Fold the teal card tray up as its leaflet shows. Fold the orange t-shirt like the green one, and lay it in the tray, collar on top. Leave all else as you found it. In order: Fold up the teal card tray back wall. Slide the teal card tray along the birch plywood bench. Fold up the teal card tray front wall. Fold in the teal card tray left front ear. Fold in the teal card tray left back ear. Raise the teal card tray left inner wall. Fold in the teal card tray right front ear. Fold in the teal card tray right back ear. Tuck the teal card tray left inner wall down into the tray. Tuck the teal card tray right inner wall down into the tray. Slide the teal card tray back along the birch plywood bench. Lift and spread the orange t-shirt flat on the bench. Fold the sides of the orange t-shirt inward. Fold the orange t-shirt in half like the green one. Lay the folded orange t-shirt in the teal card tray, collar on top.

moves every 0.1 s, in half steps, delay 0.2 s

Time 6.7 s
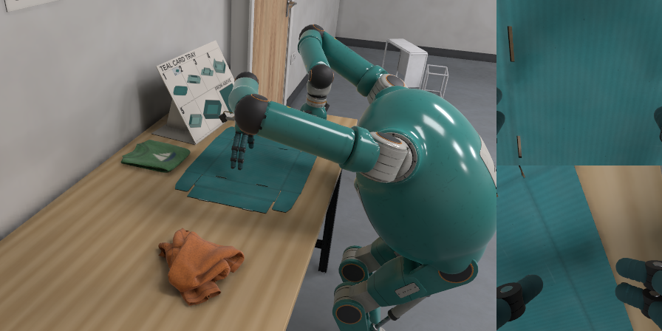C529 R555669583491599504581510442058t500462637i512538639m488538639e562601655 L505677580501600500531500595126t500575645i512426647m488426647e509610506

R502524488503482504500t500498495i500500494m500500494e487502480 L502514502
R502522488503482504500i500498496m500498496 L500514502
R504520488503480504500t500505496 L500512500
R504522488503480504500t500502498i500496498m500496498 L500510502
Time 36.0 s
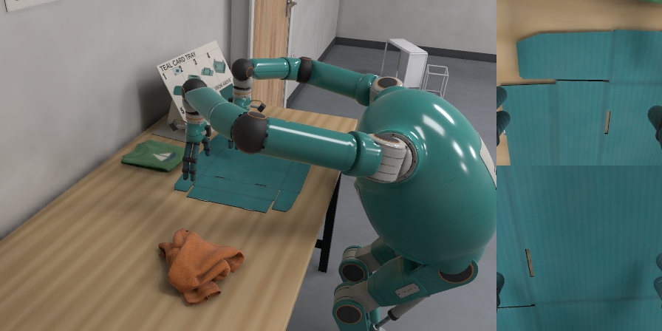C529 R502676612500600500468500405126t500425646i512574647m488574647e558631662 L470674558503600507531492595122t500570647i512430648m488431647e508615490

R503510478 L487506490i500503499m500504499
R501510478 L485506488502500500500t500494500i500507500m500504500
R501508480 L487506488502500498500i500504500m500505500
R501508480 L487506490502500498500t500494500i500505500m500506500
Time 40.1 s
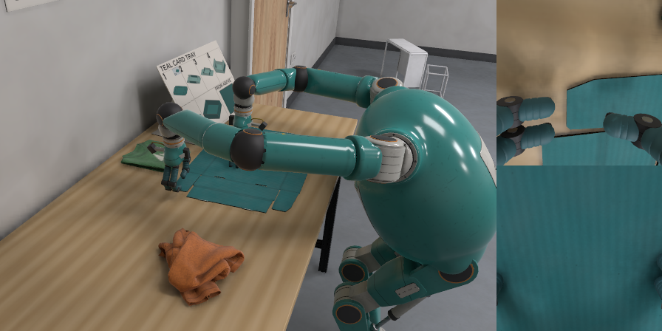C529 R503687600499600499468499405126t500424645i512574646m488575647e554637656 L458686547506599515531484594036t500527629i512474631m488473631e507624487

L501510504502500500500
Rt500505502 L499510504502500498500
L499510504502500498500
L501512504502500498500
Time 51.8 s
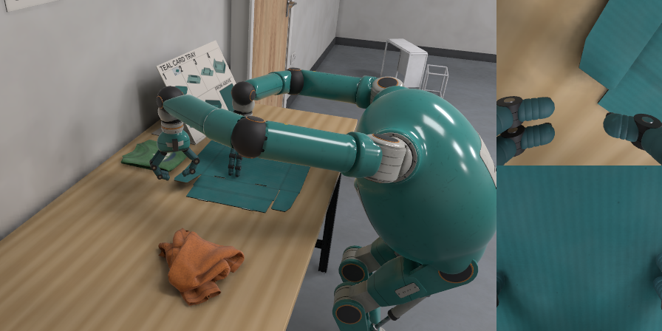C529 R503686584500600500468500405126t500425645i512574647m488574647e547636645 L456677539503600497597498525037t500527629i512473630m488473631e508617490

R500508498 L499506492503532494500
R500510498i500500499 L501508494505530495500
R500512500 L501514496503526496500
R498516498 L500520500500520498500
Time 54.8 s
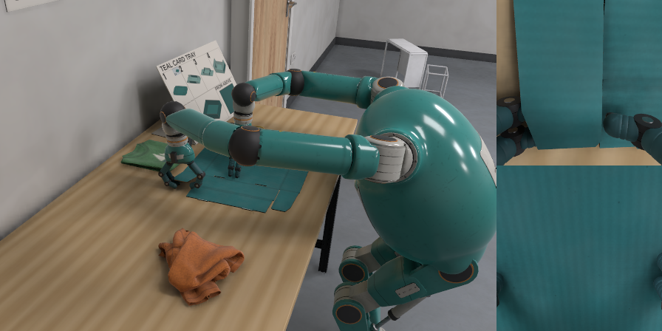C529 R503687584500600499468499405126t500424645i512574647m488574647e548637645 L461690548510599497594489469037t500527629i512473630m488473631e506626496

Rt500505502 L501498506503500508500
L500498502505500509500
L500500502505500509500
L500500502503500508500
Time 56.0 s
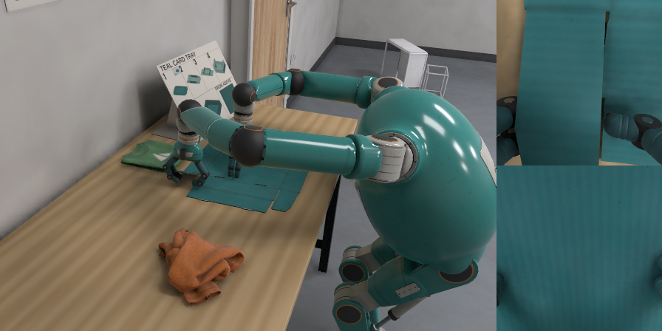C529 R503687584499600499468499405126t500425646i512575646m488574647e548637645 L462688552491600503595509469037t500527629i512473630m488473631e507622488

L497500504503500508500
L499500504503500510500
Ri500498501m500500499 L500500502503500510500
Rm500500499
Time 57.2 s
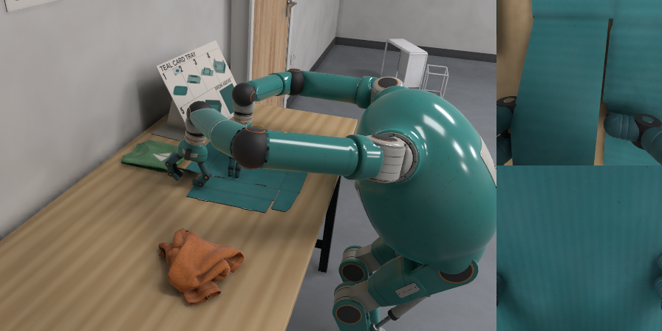C529 R503687584499600499468499405126t500424645i512574646m488574647e548637645 L462687553480598507593521470037t500527629i512473631m488473631e508621483

L508496497501500506500
L508496497501500506500
L508498497503500506500i500503499
Rm500499500 L508498497503500506500i500504499
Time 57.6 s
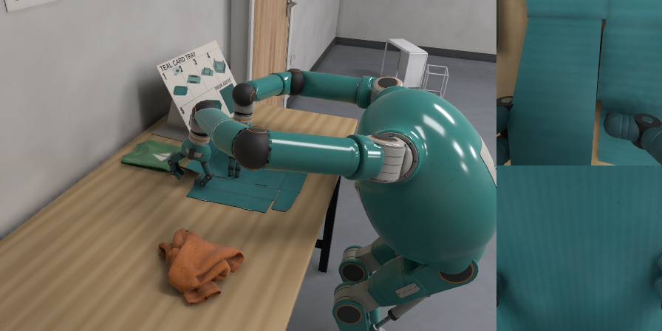C529 R503687584499600499468499405126t500425645i512574646m488574647e548637645 L463686552476597508592525470038t500527629i512471631m488473631e509620481

L509498495501502506500i500505499
L509498495501500506500i500506499
Ri500497502m500499500 L509500495503500506500i500507498
L508500497503500506500
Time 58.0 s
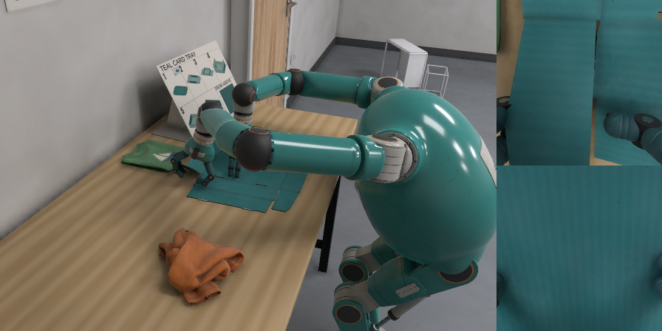C529 R503687584499600499469499405126t500425645i512574646m488574646e548637645 L465685552472595510591530470038t500527629i512470631m488473631e510620478

L506502497i500508498
Li500508498
Li500508498
Rm500498501 Li500508498
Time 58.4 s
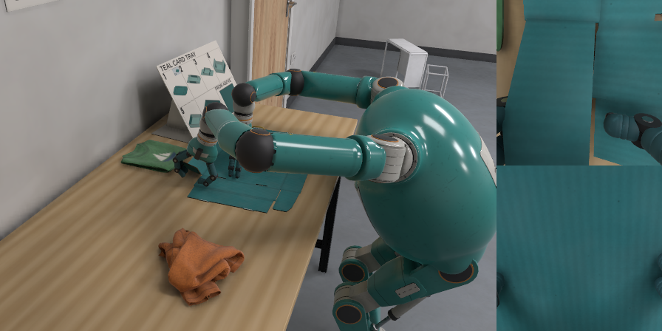C529 R503687584500600499469499405126t500425646i512575647m488575646e548637645 L466684551468594511590533471038t500527629i512471631m488473631e510619476

Rt500507502i500496501 Li500508498
L506504499500502502500
L508502497501502506500
L511502495501502506500
Ri500495502m500498502 L511504495501500506500i500508498
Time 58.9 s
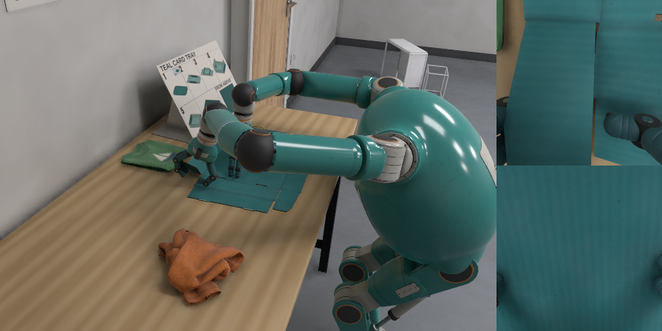C529 R503687584500600499469499405126t500425645i512575646m488575646e548637645 L466684551468594511590534471037t500527630i512473631m488473631e510619476

Rm500497502 L510504497501500506500
Rt500507503 L510504497501500506500i500504499
Ri500495502 L510504497501502506500i500502500
L510506497501502506500
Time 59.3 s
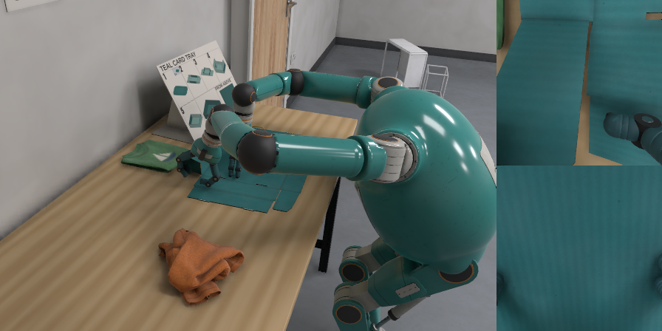C529 R503687584500600499469499405126t500425645i512575646m488575647e548637645 L468684551464592512588538472035t500527630i512477629m488473631e511619473

Ri500495502 L510506497501500506500i500501500
L510506497501500508500i500501500
L510506497501502506500i500501500
Rm500496501 L511506495501502504500i500501500
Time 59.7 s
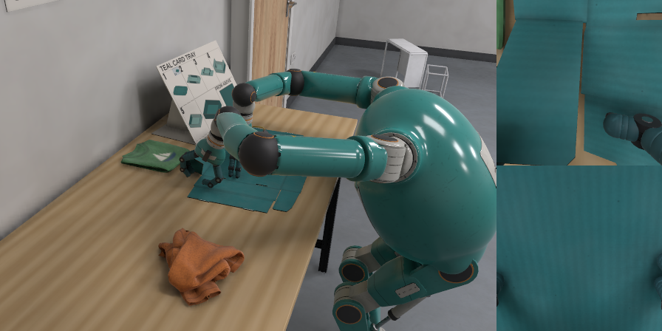C529 R503687584500600499469499405126t500425645i512574646m488575647e548637645 L470684550460590514586543473035t500527630i512476630m488473631e512619471

L511506495i500501500
Rt500508503 L510506497500500502500
hold
Ri500494502 Li500501500
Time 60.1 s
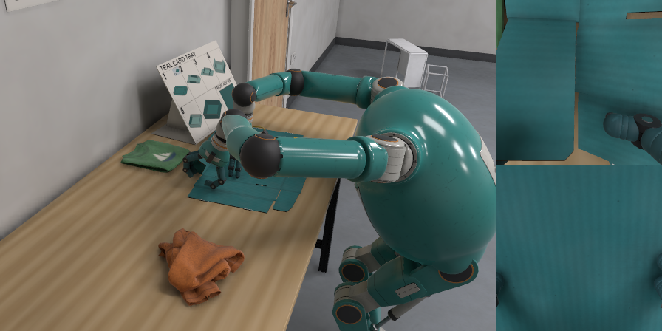C529 R503687584500600499469499405126t500425645i512574646m488574646e548637645 L472684549457589515585546473036t500527629i512474630m488473631e513619469

hold
Li500502501
hold
L504506499
L506506497
L508506497i500503499
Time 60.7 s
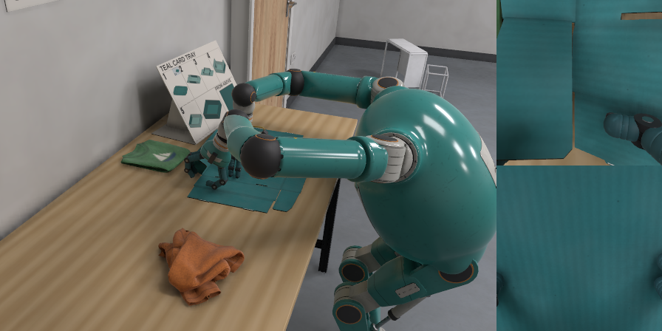C529 R503687584500600499469499405126t500425645i512574646m488574646e548637645 L473684549456589515585546473037t500527629i512472631m488473631e513619469

Rm500496502 L508506497
L508506497i500504499
L508506497
L508504497
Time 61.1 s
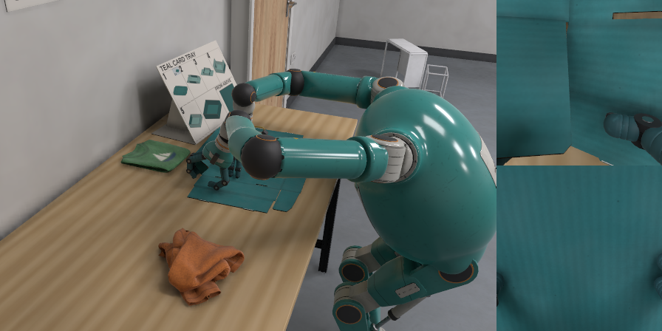C529 R503687584500600499469499405126t500425645i512574646m488574646e548637645 L474684548456589515584546473037t500527629i512473631m488473631e513619468

L508504497
Rt500509504
Li500503499
Ri500494503
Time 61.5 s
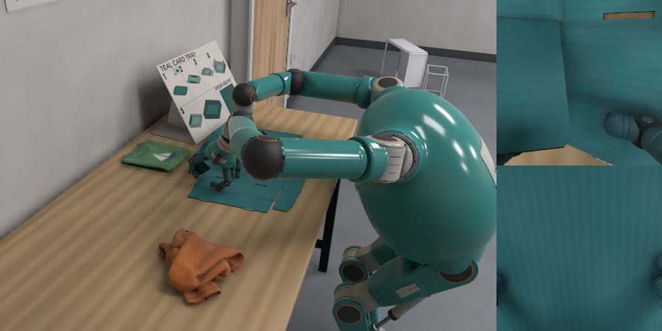C529 R503687584499600499469499405126t500425645i512574646m488574647e548637645 L476684548456589515584546473037t500527629i512474631m488473631e514618467

hold
L498506500
L490504501498500498500
Rt500508502i500494502 L480504501497500494500e497494510
Rm500495501 L474502501497500492500i500502500
L474502501497500492500
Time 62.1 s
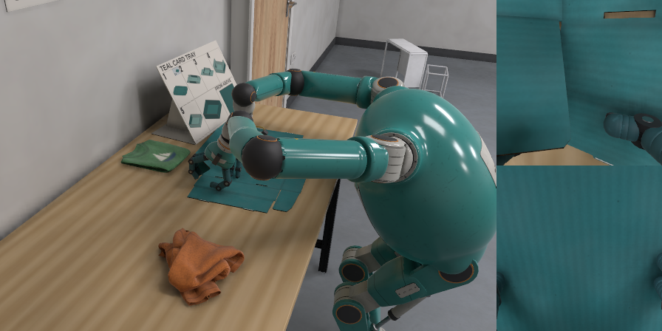C529 R503686584500600499469499405126t500425646i512574647m488574647e548637645 L475684548457589514585546473036t500527629i512474630m488473631e514619467

L474502501497500492500i500501500
L474500501497498492500
Rm500496502 L474500501497498492500i500499500
L474500501497500492500
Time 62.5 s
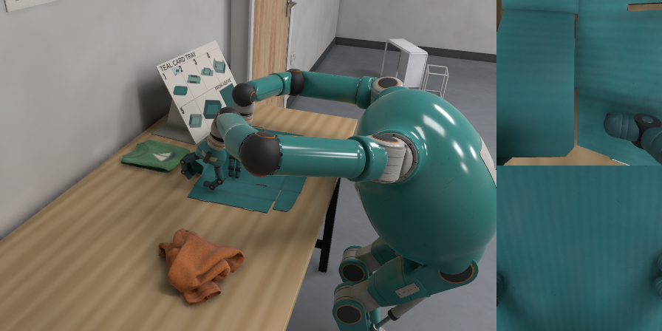C529 R503687584500600499469499405126t500425645i512574647m488574646e548637645 L470684548463592512588539472036t500527630i512475630m488473631e512618470

L476500495495500489500
L479500489496500485500i500499500
L479500489496500485500
L478500487496500485500
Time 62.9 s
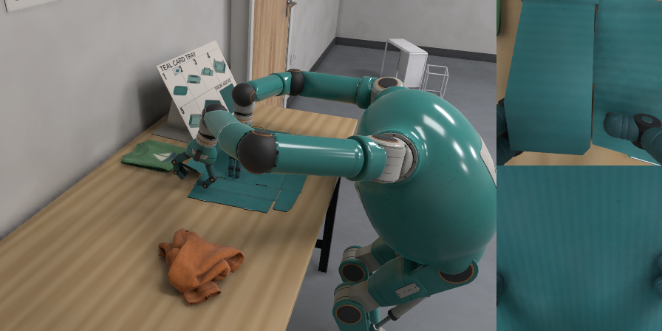C529 R503687584500600499469499405126t500425645i512574647m488574646e548637645 L465684547470595509591532472036t500527630i512475630m488473631e511619474

Rm500495502 L478500487496500485500
L480500487496500485500
L484496486496500487500
L488492482497500490500
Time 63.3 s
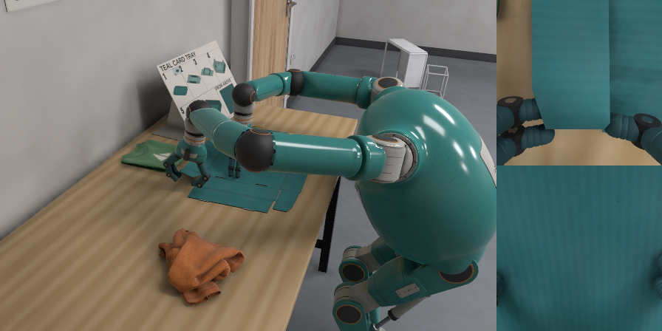C529 R503687584500600499469499405126t500425645i512574647m488574646e548637645 L461684545480598507593521471036t500527629i512474630m488473631e510619477

Rt500508504 L488488482497500492500
L488488482497500492500
L488488484497500492500
L488490484497500492500
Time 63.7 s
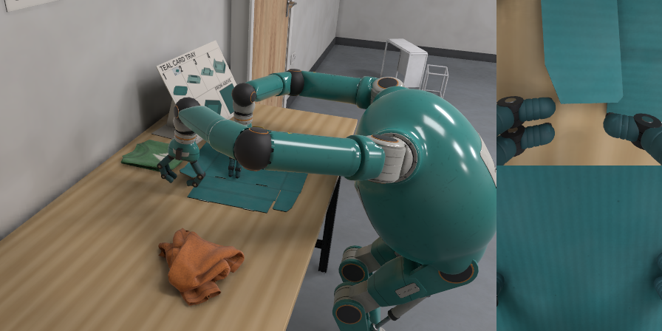C529 R503687584500600499469499405126t500425645i512574647m488574646e548637645 L459682541489599504595512471036t500527629i512474630m488473631e509619479

Rt500508503i500494502 L493494491
L496500497
Rt500508502m500496502
hold
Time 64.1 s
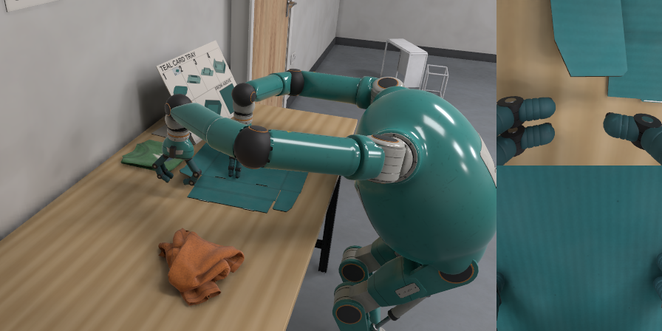C529 R503686584500600499469499405126t500425646i512574647m488574647e547637645 L457679538494600502595506470036t500527629i512474630m488473631e509619480

Rt500507502 L498500500
R498514502 L499488504
R500510502 L501476510498500498500
R502510500 L502472512499500496500
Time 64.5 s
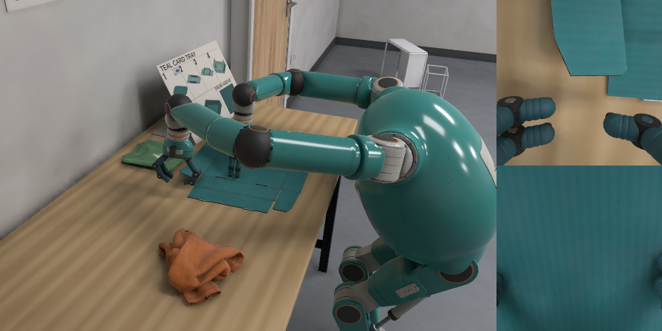C529 R503686584500600499469499405126t500425645i512574647m488574647e548637645 L457679538494600502595506470036t500527629i512474630m488473631e509619480

R506510499 L502472512
R510510497 L503470510501500496500e500478518
R515510496502500498500 L504472513499500496500e502480518
R515510496t500505502 L503484523
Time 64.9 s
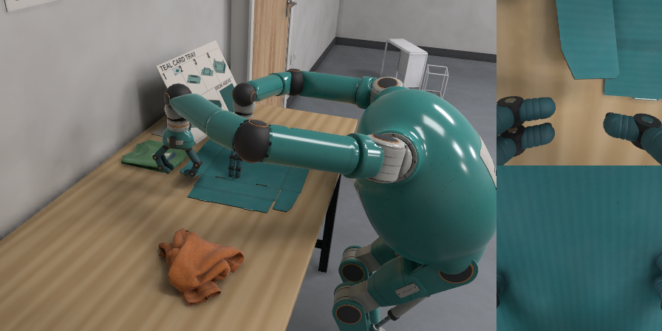C529 R504686584499600499468499405126t500426646i512574647m488574647e548637645 L458673540496600502595504470036t500527629i512474630m488473631e509617483

R512510498t500503501 L504498531
R510500499i500496501 L506502533500500498500
R508490501t500502501 L507502535
R513488512t500500501 L505502537
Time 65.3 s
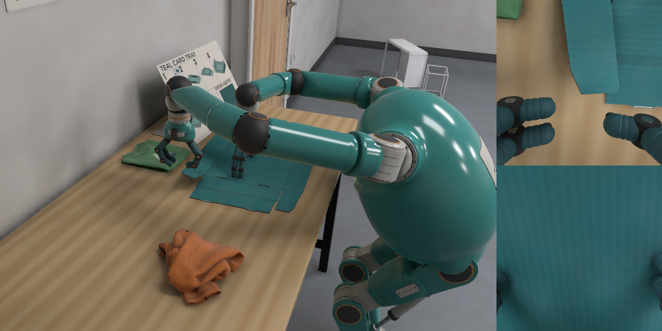C529 R506686583499600500469499405126t500428647i512572647m488573647e548637645 L459670546498600501595502470036t500527629i512474630m488473631e509614488

R519494525t500497499i500502499m500501499 L505502537498500500500
R522500529t500496499i500504499m500503499 L507504535498500498500
R522500529500498500500t500496498i500505499 L505504535
R523500527m500503499 L505504535
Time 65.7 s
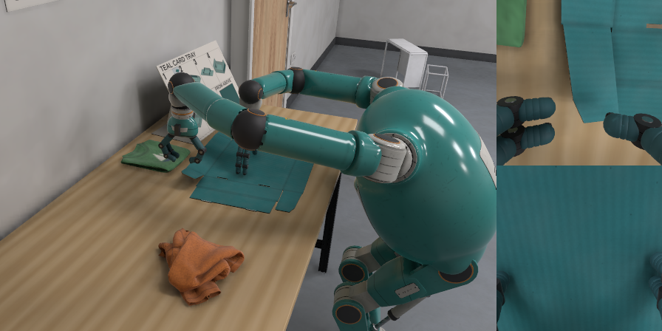C529 R509684586500600500468500405125t500428647i512570648m488571648e549636648 L460670553499600500595501470036t500527629i512474630m488473631e508615494

R525500527e520494533 L505502535500500498500
R525500527500498498500 L507502535
R521500527 L507502535
R514504516 L505504535
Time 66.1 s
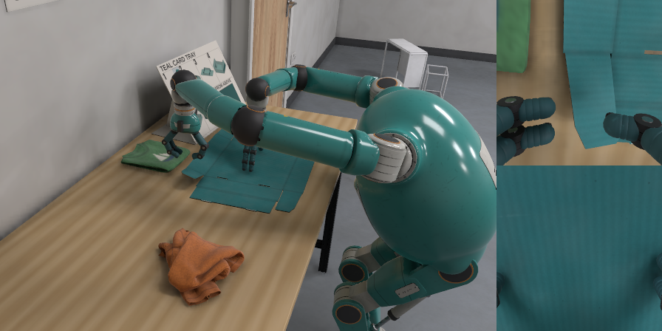C529 R515684592500600500470500405126t500425646i512574647m488574647e553636655 L461671561501600500596500470036t500527629i512474630m488473631e508616501

R505508505 L505504535498500498500
R500510500 L505502535
R498510500 L507502535
R500508500 L507502535
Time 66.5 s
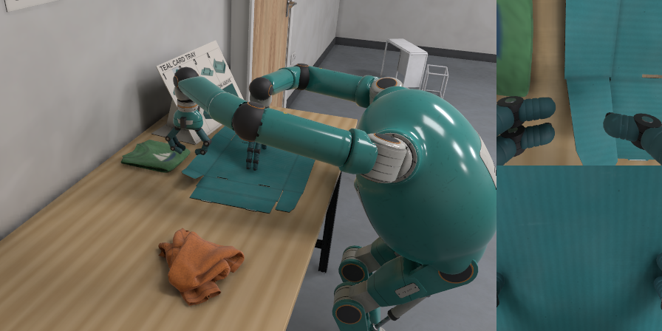C529 R517685595500600500470500405126t500425645i512574647m488574647e556636659 L463671569502600500596498470036t500527629i512474630m488473631e508616509

R500510500 L506504533500500498500
R500512500m500499500 L503512521
R500514500i500499500 L501522508
R500516500 L500526502500500498500
